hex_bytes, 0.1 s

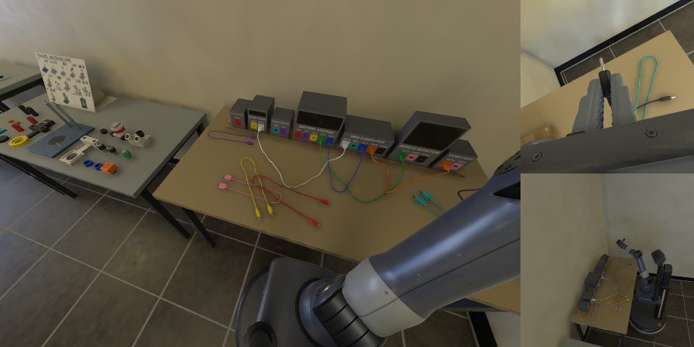R 726 275 221, 57 75 -34, -51 0 -86, 11. Base. Camera 593, 0 79 61, 100 0 0

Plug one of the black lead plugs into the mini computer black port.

8F37E27448F68C1726FFF800800800
